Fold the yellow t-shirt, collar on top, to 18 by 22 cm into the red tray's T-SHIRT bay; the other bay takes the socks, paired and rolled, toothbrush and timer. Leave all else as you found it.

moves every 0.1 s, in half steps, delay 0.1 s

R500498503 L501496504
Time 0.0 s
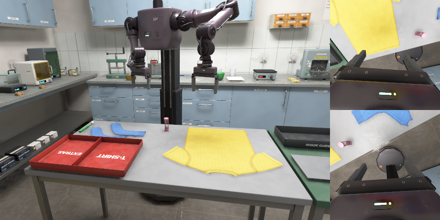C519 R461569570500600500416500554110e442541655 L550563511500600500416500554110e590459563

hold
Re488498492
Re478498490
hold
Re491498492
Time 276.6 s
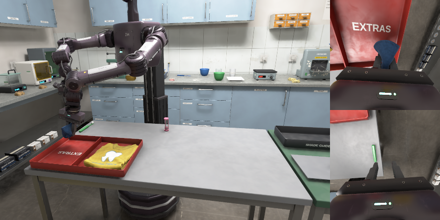C519 R359590541500600500402500519040e336502608 L376609484475597505405474518016e463523493

L484506490
L492504494
L497502497
hold
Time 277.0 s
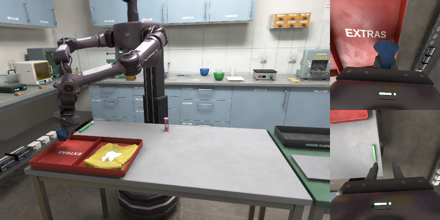C519 R359590541500600500402500519040e336502608 L372611481475597504405474518016e459523495

hold
hold
hold
L504498502
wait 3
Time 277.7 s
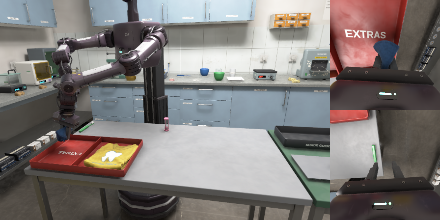C519 R359590541500600500402500519040e336502608 L372611481475597504405474518016e459523495

hold
L498504501501500504500
L496512501502500506500
L493518501501500507500
L490520501501500510500
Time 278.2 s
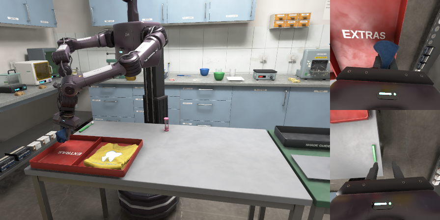C519 R359590541500600500402500519040e336502608 L371614481471596505406471518016e459524496

L492522499502500509500
L493520501501500507506
L494516502501500507500
L497516503
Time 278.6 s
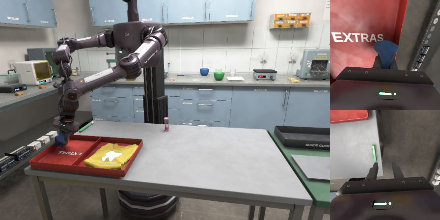C519 R359590541500600500402500519040e336502608 L368619481466594506408465518016e459527498

L498516501501500504500
L497512503500500506500
L500508500
L501506502
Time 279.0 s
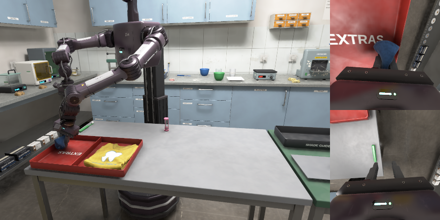C519 R359590541500600500402500519040e336502608 L367622480464593506409463517016e459529499

hold
hold
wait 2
L506496500501500502510
L508494501500500500506
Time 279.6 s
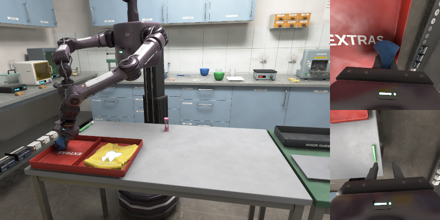C519 R359590541500600500402500519040e336502608 L367622481463593507409463517016e459529499

L510494502
L508494501500500497509
L508496501500500494500
L508496501498500494515
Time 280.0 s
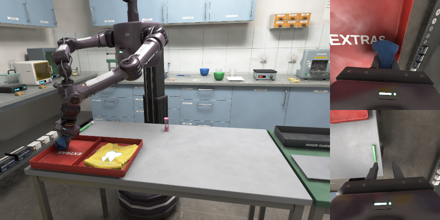C519 R359590541500600500402500519040e336502608 L369622480466594507408465517022e459528499

L511496501498500494500
L513496500499500493524
L513496500499500493500
L511496501498500491509
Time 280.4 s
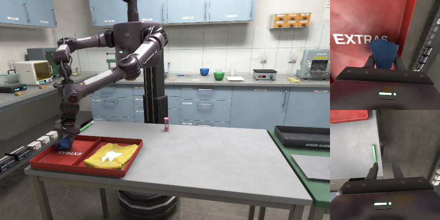C519 R359590541500600500402500519040e336502608 L371621480471595506406470518046e457527499

L511498501498500491500
L513498502498500491509
L513498500498500491500
L511498501498500491508
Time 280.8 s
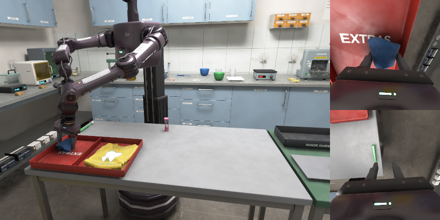C519 R359590541500600500402500519040e336502608 L373622479477597504404477518064e454526500

L510500502498500491500
L511500501498500491506
hold
hold
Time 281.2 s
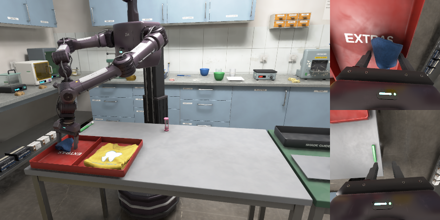C519 R359590541500600500402500519040e336502608 L374622479483598503403482518078e451525502

hold
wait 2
L505498503
hold
hold
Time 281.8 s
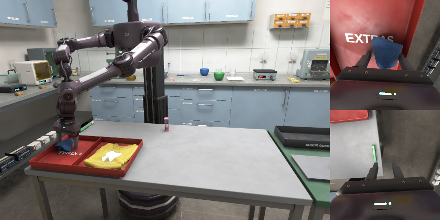C519 R359590541500600500402500519040e336502608 L374622479483598503403482518078e451525502

L504496502
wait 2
L503494503
L503488503500500500504
L503484503
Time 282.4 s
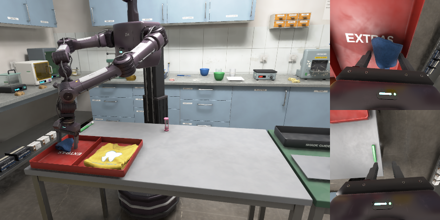C519 R359590541500600500402500519040e336502608 L374621479483598503403482518078e452525501

L503482503
L501478502
L501474502e493484495
L503472503
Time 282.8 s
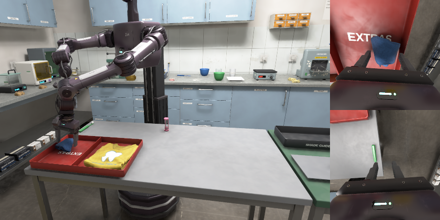C519 R359590541500600500402500519040e336502608 L374617479483598503403482518082e453523499

L504470505
L504468502
L504466502
L504468502
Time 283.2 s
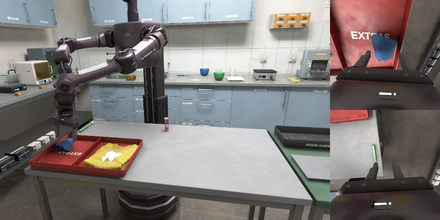C519 R359590541500600500402500519040e336502608 L374610479483598503403482518082e455520497

L503470503500502500497
L507470502500504500500
L513470502501508502500
L520472504503512503496
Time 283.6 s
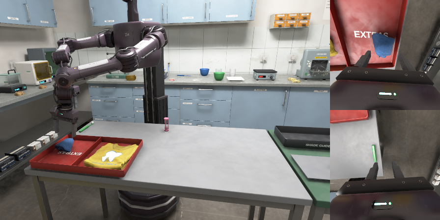C519 R359590541500600500402500519040e336502608 L375603479482598504404482522079e458518494

L524474503501516504496
L521480503500514503500
L515486503501510502500
L508492503501506502500
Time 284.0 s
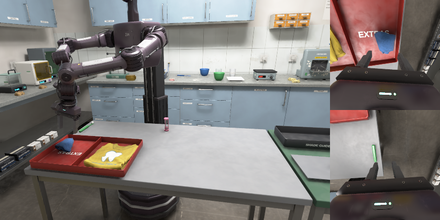C519 R359590541500600500402500519040e336502608 L379599480481598506407480531075e463517491

hold
hold
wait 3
L501498502
hold
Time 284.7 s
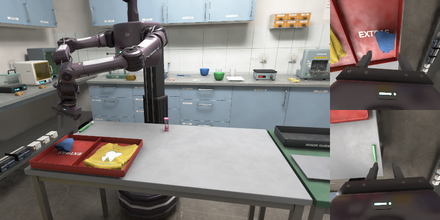C519 R359590541500600500402500519040e336502608 L379599480480598506407479532075e464517491

hold
hold
R504500502 L511496504498502501500
Re502492490 L522492507497506503497
R507500502 L532488510497510503500
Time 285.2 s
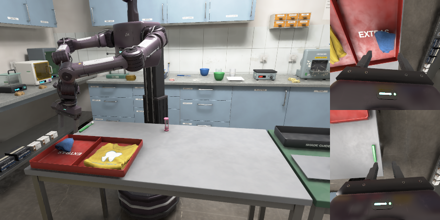C519 R359590541500600500402500519040e336502608 L380599480480598506408479533075e467517490

R508502501e502490490 L540486510495512504500
R510504502e502486487 L547486512494512505500
R507504502500502500497e502488490 L551484514494514505497e557492483
R507504502e502494493 L557482517494516505500
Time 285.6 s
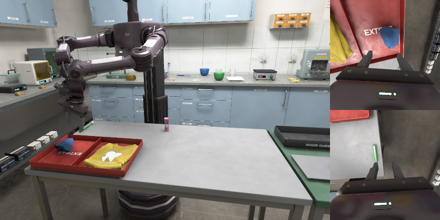C519 R360591541500600500402500519040e337499606 L389596482477597504412478542069e480517486

R510506502e504496489 L560482517494516505500
R510506502e504498489 L564484519494518505500
R510506502 L567484519492518506497
R510508502 L568484521492518506500
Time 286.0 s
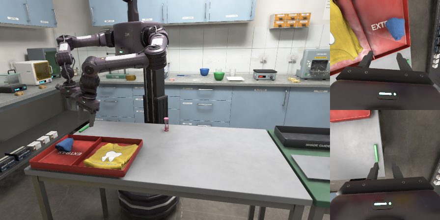C519 R362593541500600500402500519037e337498605 L403592486473596502420477555066e497514484

R510508502 L568486521492518506500
R508508503498502501500 L568488521492518506500
R508510503 L567488519494518505500
R508510503 L568490521494518505500
